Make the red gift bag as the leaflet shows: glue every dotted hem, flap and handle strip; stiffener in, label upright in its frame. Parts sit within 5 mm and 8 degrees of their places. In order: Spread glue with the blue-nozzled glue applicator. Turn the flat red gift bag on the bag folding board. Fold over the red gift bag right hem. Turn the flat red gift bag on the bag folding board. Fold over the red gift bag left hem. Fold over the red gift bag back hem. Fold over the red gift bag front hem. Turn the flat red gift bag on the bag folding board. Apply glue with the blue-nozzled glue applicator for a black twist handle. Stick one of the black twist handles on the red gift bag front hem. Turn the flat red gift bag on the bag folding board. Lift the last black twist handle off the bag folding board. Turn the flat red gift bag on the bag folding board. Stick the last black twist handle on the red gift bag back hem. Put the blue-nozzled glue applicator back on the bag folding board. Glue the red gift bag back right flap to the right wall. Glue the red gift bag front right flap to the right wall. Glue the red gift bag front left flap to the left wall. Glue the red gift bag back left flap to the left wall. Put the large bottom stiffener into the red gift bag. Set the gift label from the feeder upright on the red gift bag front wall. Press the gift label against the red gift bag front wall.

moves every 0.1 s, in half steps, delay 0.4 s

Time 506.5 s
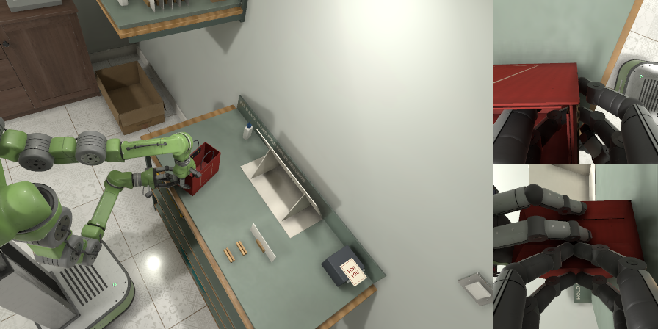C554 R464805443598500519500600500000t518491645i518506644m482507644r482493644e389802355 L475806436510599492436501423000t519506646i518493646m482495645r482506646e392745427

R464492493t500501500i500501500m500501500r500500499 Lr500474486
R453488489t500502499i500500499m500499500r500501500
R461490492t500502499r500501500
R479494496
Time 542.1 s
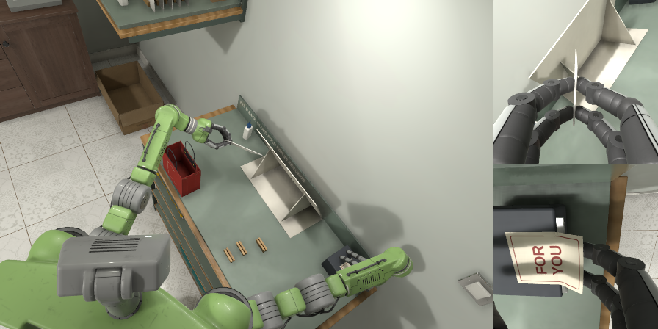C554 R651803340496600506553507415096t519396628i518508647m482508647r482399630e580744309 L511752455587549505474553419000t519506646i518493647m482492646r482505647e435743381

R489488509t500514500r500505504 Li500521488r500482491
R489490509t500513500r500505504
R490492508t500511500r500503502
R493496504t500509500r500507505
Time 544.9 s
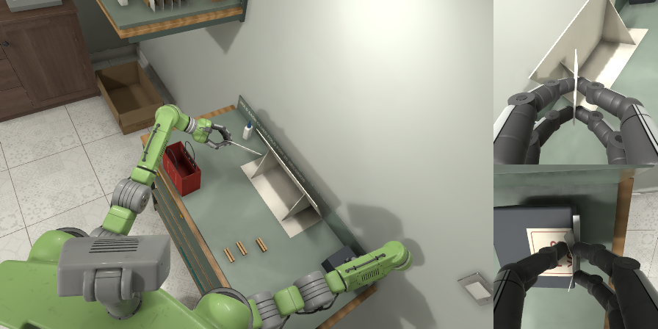C554 R649799343496600506553507415002t519486647i518504647m482504647r482446647e579743311 L511752455587549505474553419000t519506646i518493646m482492646r482505647e435743381

Rr500505500
Rr500505500
Rr500505500
Rr500505500
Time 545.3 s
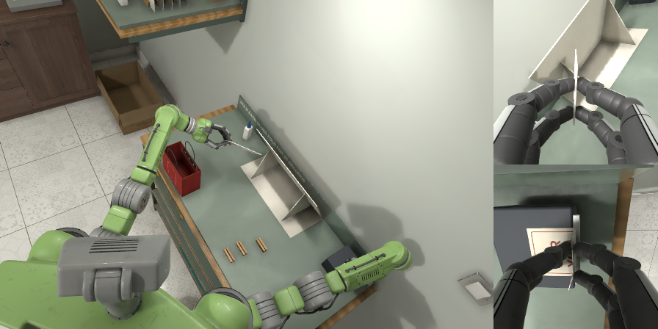C554 R649799343497600506553507415000t519490648i518505647m482504647r482452647e579743311 L511752455587549505474553419000t519506646i518493646m482492646r482505647e435743381

Rr500505500
Rr500505500
Rr500505500
Rr500505500
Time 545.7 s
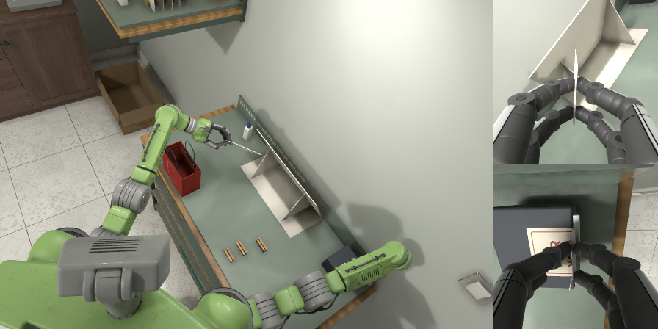C554 R649799343496600506553507415000t519489647i518505647m482504647r482458647e579743311 L511752455587549505474553419000t519506646i518493646m482492646r482505647e435743381

Rr500505500
Rr500505500
Rr500505500
Rr500505500
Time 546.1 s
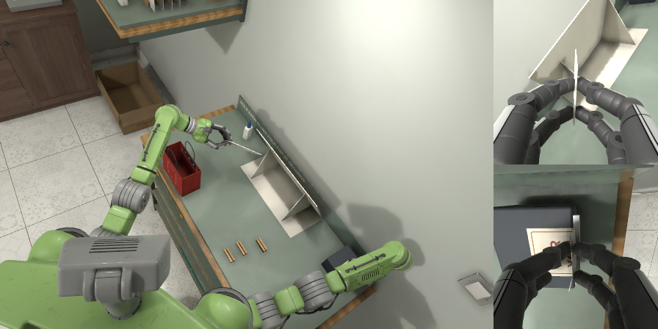C554 R649799343496600506553507415000t519489647i518505647m482504647r482464647e579743311 L511752455587549505474553419000t519506646i518493646m482492646r482505647e435743381

Rr500505500
Rr500505500
Rr500505500
Rr500505500
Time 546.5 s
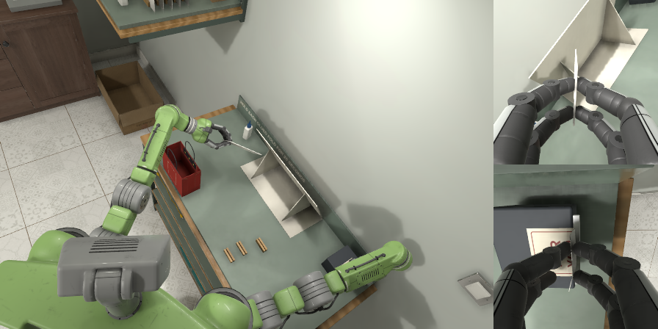C554 R649799343496600506553507415000t519489647i518505647m482504647r482469647e579743311 L511752455587549505474553419000t519506646i518493646m482492646r482505647e435743381

Rr500505500
Rr500505500
Rr500505500
Rr500505500
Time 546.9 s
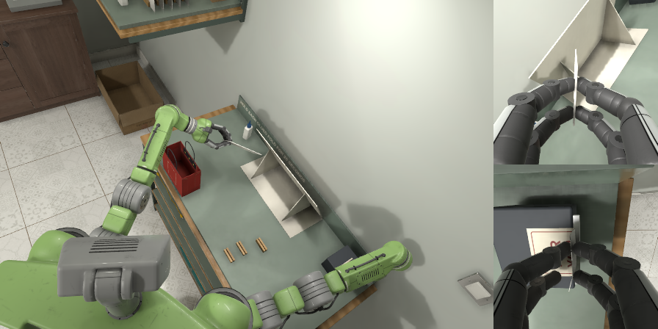C554 R649799343496600506553507415000t519489647i518505647m482504647r482475647e579743311 L511752455587549505474553419000t519506646i518493646m482492646r482505647e435743381

Rr500505500
Rr500505500
Rr500505500
Rr500505500
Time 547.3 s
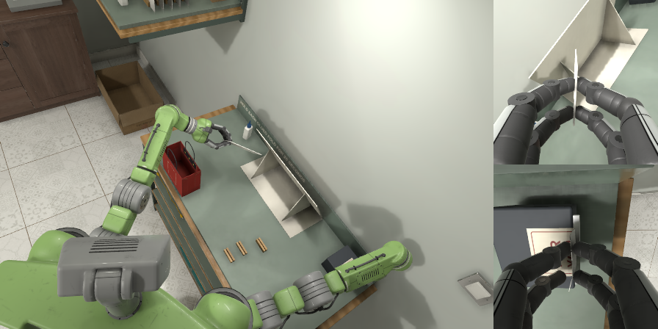C554 R649799343496600506553507415000t519490647i518505647m482504647r482481647e579743311 L511752455587549505474553419000t519506646i518493646m482492646r482505647e435743381

Rr500505500
Rr500506500
Rr500503500
Rt500504498i500494497m500494497r500504497 L495494498503500501500i500520489m500517491
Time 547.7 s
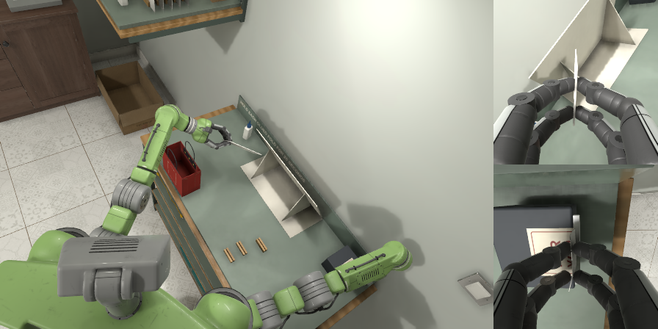C554 R649799343496600506553507415000t519490647i518505647m482504647r482487647e579743311 L511752455587549505474553419000t519506646i518493646m482492646r482505647e435743381

Rt500507497i500489495m500488495r500508496 L485470497516500512500t500488494i500518490m500516492r500484492
Rt500510496i500485493m500485493r500512494 L473444497531502524500t500489494i500517491m500515493r500485492
Rm500487493 L467430493543506536500t500490495m500514494r500486493
Ri500488494r500513494 L466430492550508545500i500516492
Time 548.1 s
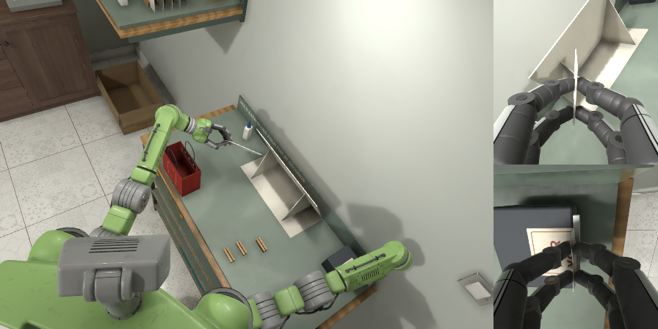C554 R649799343496600506553507415000t519490647i518505647m482505647r482490647e579743311 L511752455587550505474553419000t519506646i518493646m482492646r482505647e435743381

R495492498m500488494 L467434491550510550500
R496486500 L471444489550514552500m500513494r500487494
R493480504 L473452488547518556500t500491496i500515493
R490474508 L476460486544520558500
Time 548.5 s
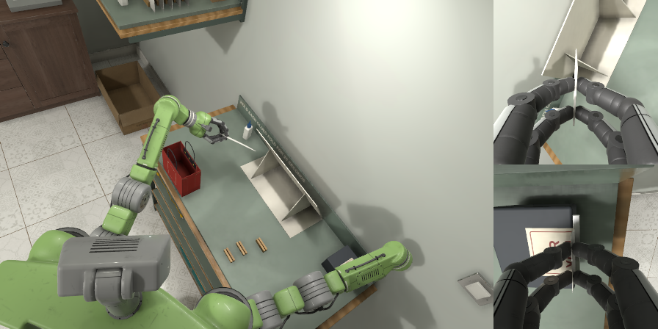C554 R649799343496600506553507415000t519491646i518503646m482502646r482490646e579743311 L506741455576563517460565435000t519506646i518493646m482492646r482505647e436738380

R488466511 L477466483540522560500
R487458514 L479472482537524562500
R483452519 L479476479531526565500
R481446520 L481482478527528565500
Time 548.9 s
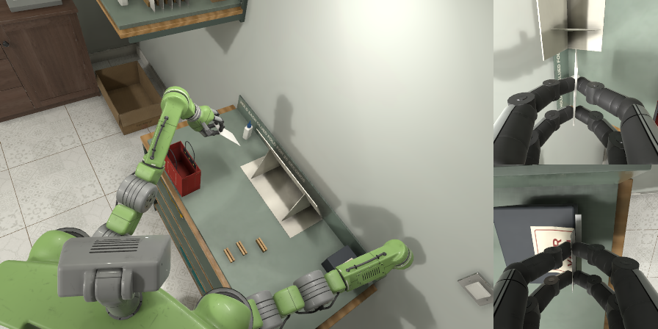C554 R648796344497600506553507416000t519491646i518503646m482502646r482491646e579742311 L499730453550579536429561465000t519506647i518493646m482492646r482505647e442730377

R485444518e500468512 L481488478525528566500e526496490
R488446511 L480492477521528566500
R491466505 L481498474517528568500
L483504473513528568500
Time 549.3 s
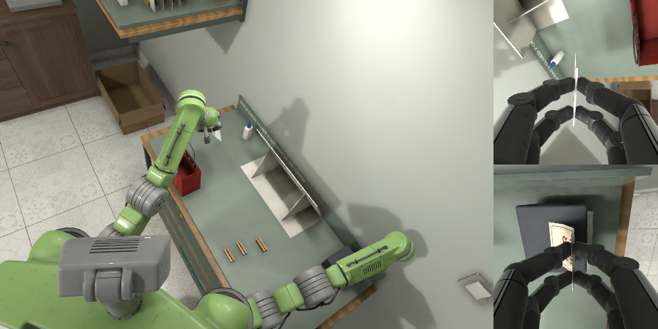C554 R646787347497600506553507415000t519491646i518503646m482502646r482491646e578737313 L494724450521583551404528494000t519506647i518493646m482492646r482505647e450727373

L483510473509528570500
L480516472505526571500
L479526470502526570500
R495496498 L478534469498524567500
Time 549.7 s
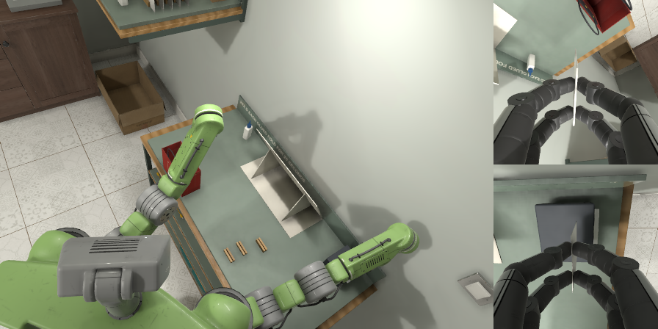C554 R645779350497600506553507415000t519491646i518503646m482502646r482491646e577731314 L490723446493578562404478516000t519506647i518493646m482492646r482505647e458729367

L478544469495520562500
L480548472494516556500
L484552479493512545500
L485546485494508531500
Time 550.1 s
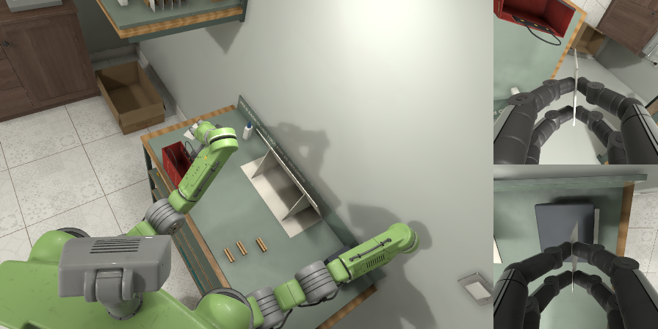C554 R645779350496600506553507415000t519491646i518503646m482502646r482491646e577731315 L485727440469565569432434532000t519506647i518493646m482492646r482505647e464739362

L489528492496502518500
L494510497
hold
hold
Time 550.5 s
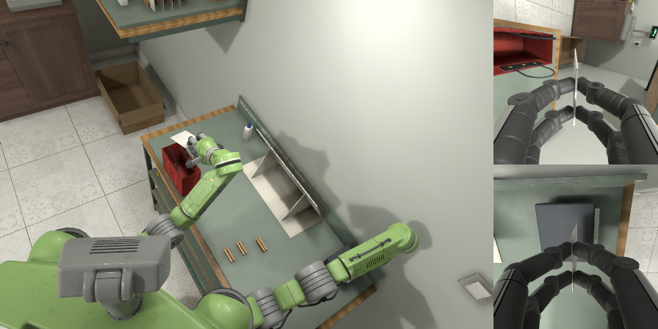C554 R644779350496600506553507415000t519491646i518503646m482502646r482491646e577731315 L482736435454554571464416541000t519506647i518493646m482492646r482505647e465752355

L490516508495502496500
L482536517492504493500
L478544522491504491500
L478544522491502491500
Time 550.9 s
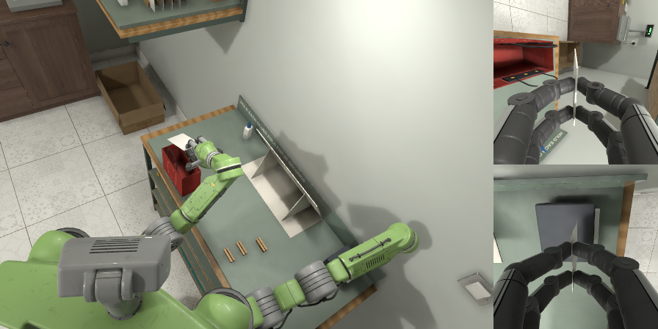C554 R644779350496600506553507415000t519491646i518503646m482502646r482491646e577731315 L481739435451552570469415542000t519506647i518493646m482492646r482505647e464755354

L475552530484502488500
L471560539475500484500
L469566540471500482500
L470568537473500481500
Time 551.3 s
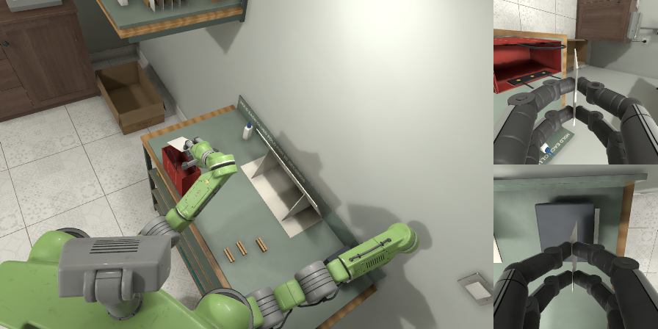C554 R644779350496600506553507415000t519491646i518503646m482502646r482491646e577731315 L478746438456558568466419547000t519506647i518493646m482492646r482505647e461758355

L472572536474500482500
L475572532477500483500
L480570525482502487500
L485564518488502491500
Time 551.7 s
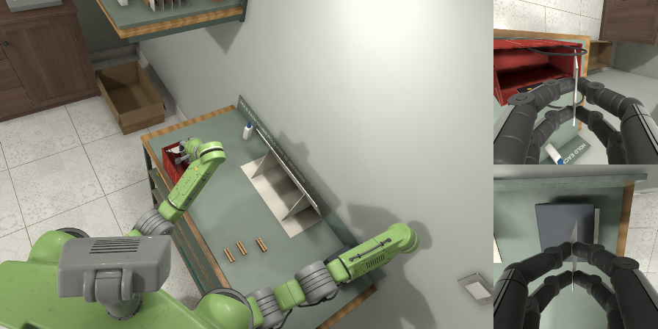C554 R645779350496600506553507415000t519491646i518503646m482502646r482491646e577731314 L473761446463574557458432560000t519506647i518493646m482492646r482505647e455758361

L490542508
L496514500499500498500
hold
hold
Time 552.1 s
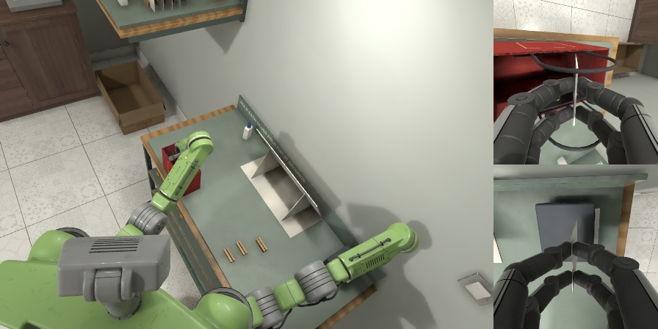C554 R644779350496600506553507415000t519491646i518503646m482502646r482491646e577731314 L469776453471585544452447570000t519506647i518493646m482492646r482505647e449758367

hold
L497518502499500498500
L496538505496498497500
L495538503
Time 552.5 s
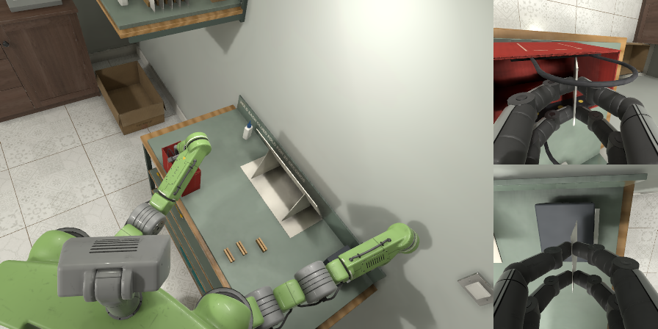C554 R645779350496600506553507415000t519491646i518503646m482502646r482491646e577731314 L468780453472586543451449571000t519506647i518493646m482492646r482505647e448759367

L497522499
L498512497
L499504498
hold
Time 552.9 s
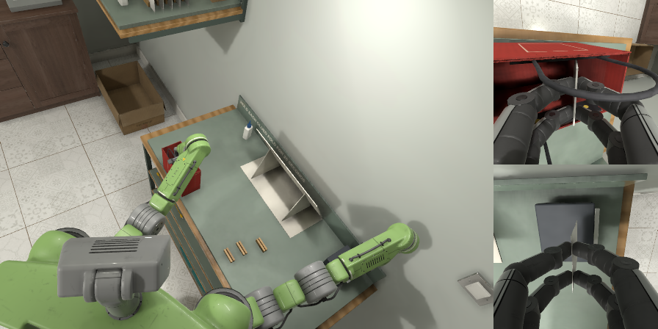C554 R644779350496600506553507415000t519491646i518503646m482502646r482491646e577731314 L468785454473587541450451571000t519506647i518493646m482492646r482505647e447761368

L496500497
hold
hold
Lt500493497i500511495m500510495r500490496
